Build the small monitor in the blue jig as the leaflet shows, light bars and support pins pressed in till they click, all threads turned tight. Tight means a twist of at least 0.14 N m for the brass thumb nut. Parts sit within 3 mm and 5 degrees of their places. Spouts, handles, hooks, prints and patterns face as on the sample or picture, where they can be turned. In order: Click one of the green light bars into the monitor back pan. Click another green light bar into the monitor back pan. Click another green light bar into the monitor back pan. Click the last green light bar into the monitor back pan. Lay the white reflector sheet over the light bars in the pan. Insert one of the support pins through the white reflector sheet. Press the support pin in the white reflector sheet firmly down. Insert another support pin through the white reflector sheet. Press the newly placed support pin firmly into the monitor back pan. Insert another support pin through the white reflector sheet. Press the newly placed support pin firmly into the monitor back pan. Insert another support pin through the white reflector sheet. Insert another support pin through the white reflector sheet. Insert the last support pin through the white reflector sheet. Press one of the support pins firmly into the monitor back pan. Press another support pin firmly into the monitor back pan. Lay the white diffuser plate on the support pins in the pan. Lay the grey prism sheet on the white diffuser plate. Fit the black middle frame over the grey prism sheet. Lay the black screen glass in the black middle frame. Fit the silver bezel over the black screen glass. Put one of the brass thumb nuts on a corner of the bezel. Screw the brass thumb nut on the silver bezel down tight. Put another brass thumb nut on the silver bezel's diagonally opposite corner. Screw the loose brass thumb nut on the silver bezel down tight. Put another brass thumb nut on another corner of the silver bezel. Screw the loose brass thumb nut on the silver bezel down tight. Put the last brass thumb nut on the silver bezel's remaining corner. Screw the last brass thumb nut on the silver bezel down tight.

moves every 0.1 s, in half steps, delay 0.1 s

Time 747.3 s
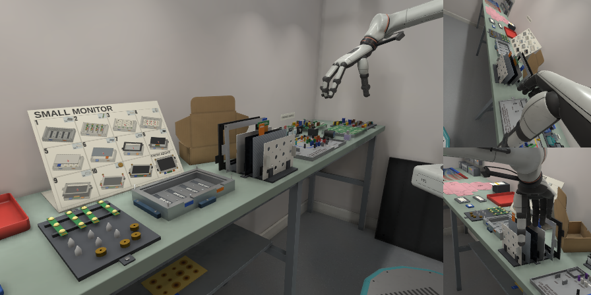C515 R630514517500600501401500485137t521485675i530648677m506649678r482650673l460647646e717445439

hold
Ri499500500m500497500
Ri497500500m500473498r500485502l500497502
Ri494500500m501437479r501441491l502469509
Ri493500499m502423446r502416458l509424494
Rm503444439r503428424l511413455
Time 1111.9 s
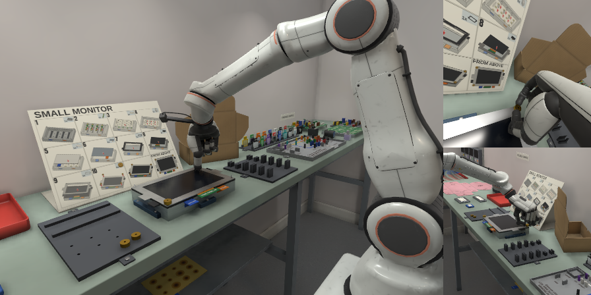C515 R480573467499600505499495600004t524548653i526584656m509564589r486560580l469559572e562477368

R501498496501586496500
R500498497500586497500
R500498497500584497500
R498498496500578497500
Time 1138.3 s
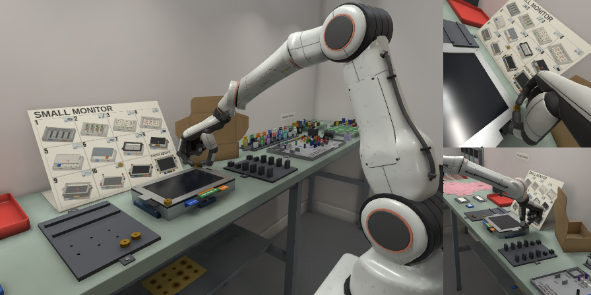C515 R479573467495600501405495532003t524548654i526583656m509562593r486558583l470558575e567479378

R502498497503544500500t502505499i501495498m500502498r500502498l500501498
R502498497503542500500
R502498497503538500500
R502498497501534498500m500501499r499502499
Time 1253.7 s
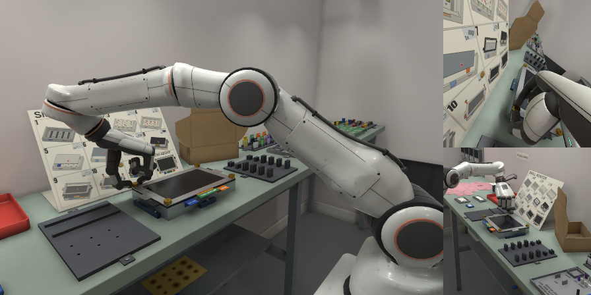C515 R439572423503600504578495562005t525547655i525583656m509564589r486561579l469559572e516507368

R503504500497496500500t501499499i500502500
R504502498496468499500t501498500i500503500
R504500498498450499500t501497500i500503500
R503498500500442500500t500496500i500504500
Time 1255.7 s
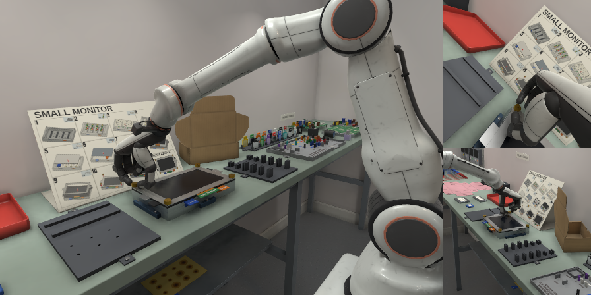C515 R438573424497600503411496545012t525543655i525591657m509561605r486557594l470555584e558477364

R502496501499462502500
R502498501499460502500
R502498501499456502500
R500498500499450502500
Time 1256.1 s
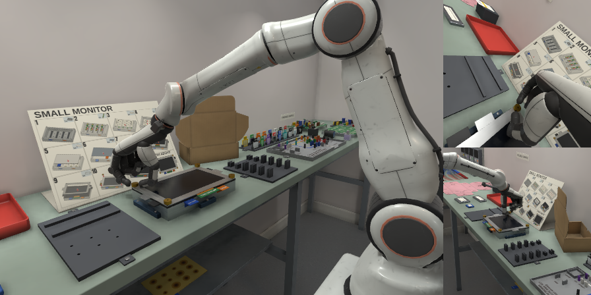C515 R439573424496600503402496517012t525543655i525591657m509561605r486557594l470555584e557478367

R499498502497442500500
R500498500497436500500
R500498500497430500500
R500496500497420500500
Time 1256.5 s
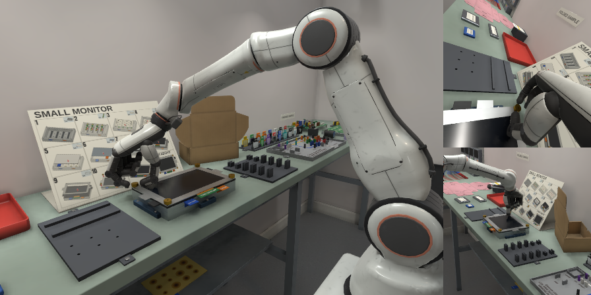C515 R438573424496600501404496472012t525543655i525591657m509561605r486557594l470555584e551483375

R500498500497418500500
R500498500496420499500
R501498498497426498500t500501500i500498500
R501500498497432498500t500505500i501495500
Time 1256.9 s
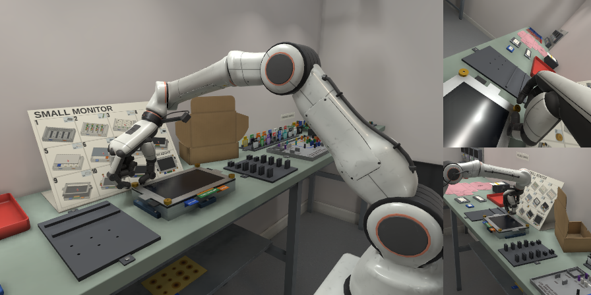C515 R438573424496600499436496423012t525543655i525591657m509561605r486557594l470555584e538495387

R500500497497442498500i501495500
R501500498497464498500i501494500
R501498498497486498500t500498500i500495500
Ri500499499
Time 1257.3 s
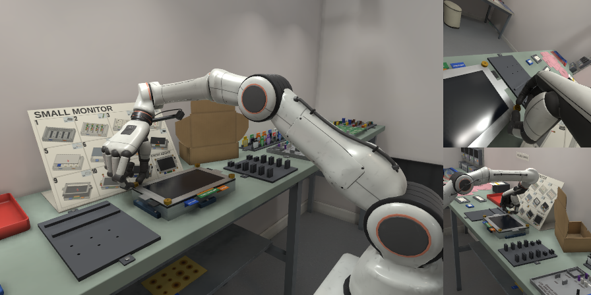C515 R438573424497600497467496406005t525547655i525586657m509561605r486557594l470555584e527509394

R503500500t500501499i500497498m500500498r500500498l500500499
Rt500504498i501496497m500500495r500500496l501500496
R503498500500518500500t501505498i501495497r500500496
R503498502500542500500t500506498i501494497m500500495r500500496l501501496
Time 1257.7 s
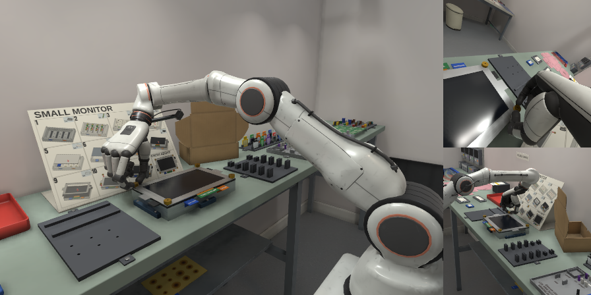C515 R438574423498600496466496406005t525547654i526584656m509561602r486557591l470555582e526511395

R504496501502560501500m500500495r500500496l501501496
R505496504500572503500r500500496
R506494502500576503500m500500496r500501496l500501497
R506496502502580504500t502504499i501495499m500500496r500501496l500501497
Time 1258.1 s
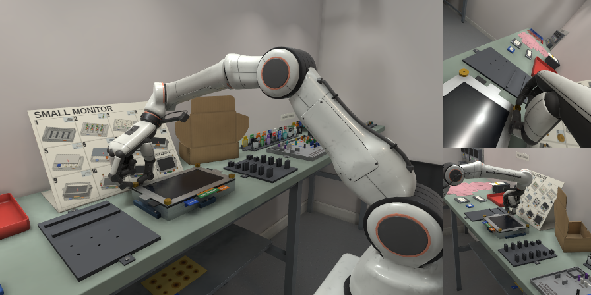C515 R438574424498600497427496432003t523548654i526584656m509562596r486557586l471556578e537497389

R504496501503584502500m500500496r499501496l500501497
R504496501503578502500m500501496r499501496l500501497
R506496502503572502500
R506496499503564502500
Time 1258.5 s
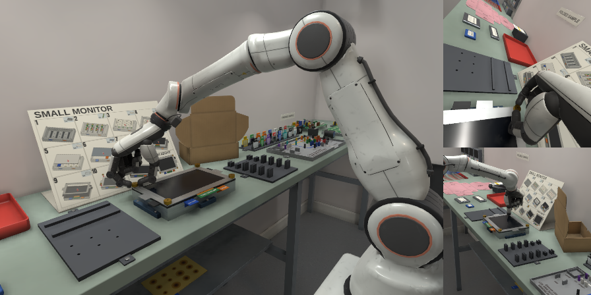C515 R438573424497600499403496478003t524548654i526583656m509562592r486558582l470558574e550484376

R506498499503554502500m500502498r500502499l500501499
R506498499503550502500
R506498499504544501500
R506498499503540500500r499502499
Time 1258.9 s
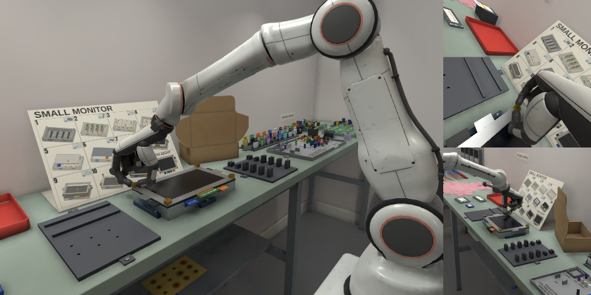C515 R438573424496600501402496521004t524548654i526583657m509564589r486559580l469559573e557479368

R506498499502538501500
R506498499502538501500
R504498498503538500500
R504498498503538500500
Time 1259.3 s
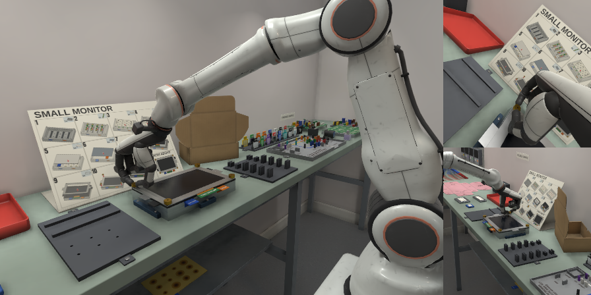C515 R438573424496600502415495552005t525548654i526584657m509564589r485561580l469559572e558477364

R504498498501540498500
R504498498501544498500
R504498498503550500500
R504498498503562500500
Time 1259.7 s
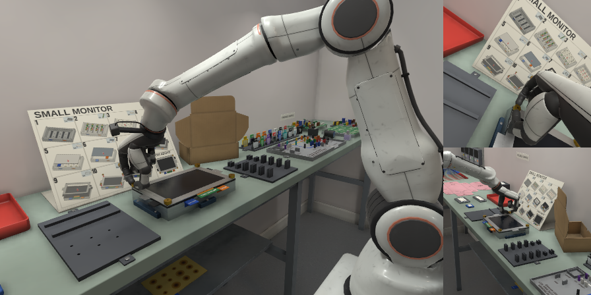C515 R439573424497600503436495576005t525548654i526584657m509564589r485561580l469559572e557478362

R504498498501576498500
R504496498501584498500
R502498497502584497500
R502498497502584497500t501506498i500494497
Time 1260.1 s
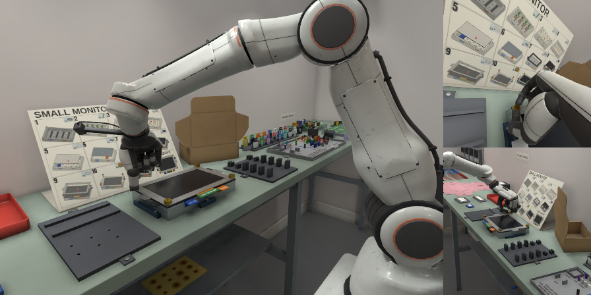C515 R439573424498600504488496599005t525548654i526583657m509564589r485561580l469559572e547481361

R501498498501580498500
R501498498500578497500
R501498498500572497500
R501500498500566497500
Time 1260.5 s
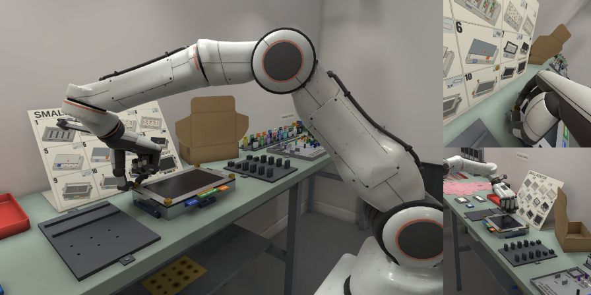C515 R439573423501600505546495589005t524548655i525583656m509564589r485561580l469559572e529493363

R503500500500564497500
R503500500498556499500t501503499i501497499
R503500500498544499500t500499500i500501500
R503500500497520498500
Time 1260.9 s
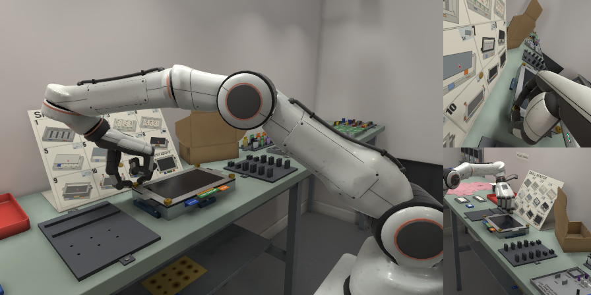C515 R439573423503600504580495560005t524548655i526583657m509564589r485561580l469559572e515508368

R503500500498488499500t500498500i499502500
R504498501498460499500t500498500i499502500
R504498501499446502500t500497500i499504500
R503498500499440502500t500495500i499505500m500498507r500500504l500500503
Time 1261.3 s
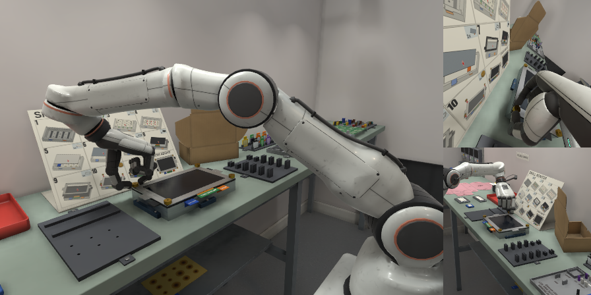C515 R439573423504600504571495571009t524545655i525585657m509564589r485561580l469559572e515508368

R504496498499432502500m500499508r500499506l500499505
R503496500500428503500t501498500i500502500m500499508r501495507l501498505
R504496501500424503500t500501500m500500508r500497508l501497508
R503496500500420503500t500502500m500500503r500500505l501498506
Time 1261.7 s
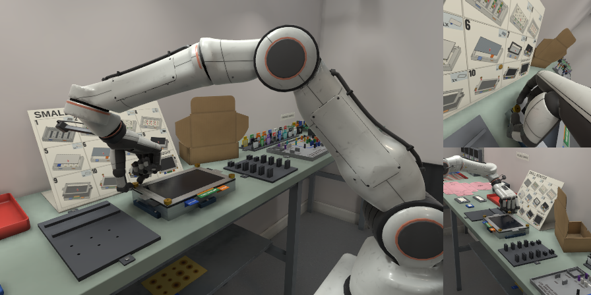C515 R439573424502600504527495596014t524541655i525590657m509563597r486558586l469558578e530492363

R504496501500416503500m500500503r500501505l501499505
R504496501500416503500m500500503r500500503
R502496501499418504500m500500503l501499502
R502496501499422504500m500500503r500499502
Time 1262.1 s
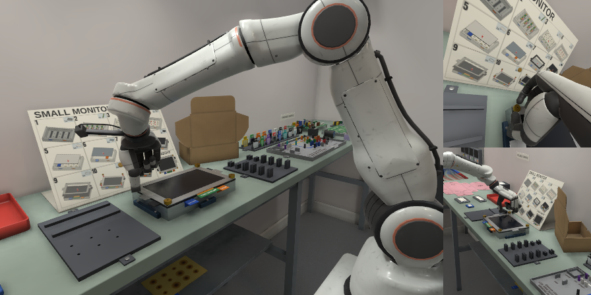C515 R439573424500600505465495594012t524543655i525590657m509562602r486558593l470556584e548481361

R504496501499436504500m500500502
R503496502499446504500
R502496501500452503500m500500501
R502496501499458502500
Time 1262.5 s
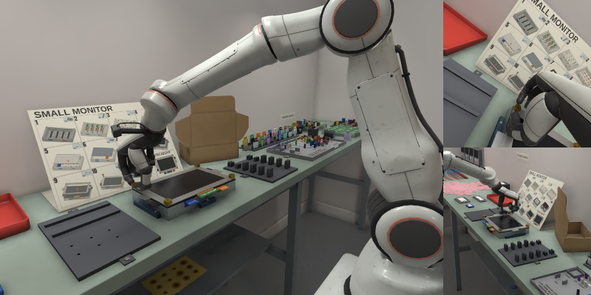C515 R439573424497600504429495570012t524543655i525590657m509562604r486557594l470555585e557478362

R502496504499462502500
R502496504498464503500
R502496501498464503500
R502496501499462502500
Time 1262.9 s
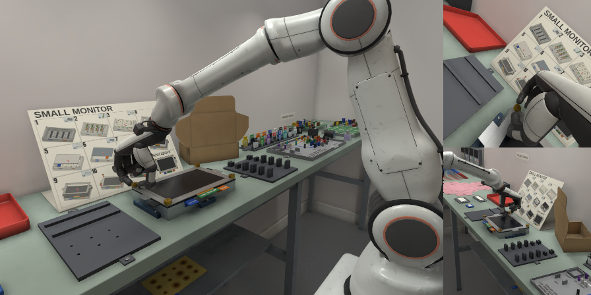C515 R439573424496600503410495543012t524543655i525590657m509562605r486557594l470555585e558477364

R502496501499462502500
R500498500499458502500
R499496502499454502500
R500496500499448502500
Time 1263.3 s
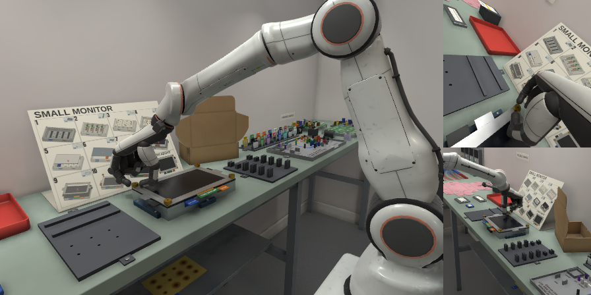C515 R438573424496600503401496513012t524543655i525590657m509562605r486557594l470555585e557479368

R502498501497442500500
R500498500497436500500
R499498502497428500500
R500498500497420500500
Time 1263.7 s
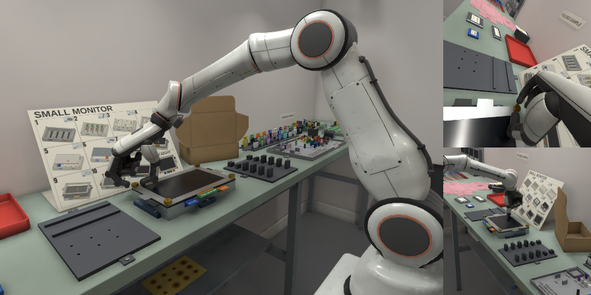C515 R438573424496600501405496468012t524543655i525590657m509562605r486557594l470555585e550483376

R500498500496418499500
R500498500496422499500
R501500498497426498500t500503500i500496500
R501500498497436498500t500505500i500495500
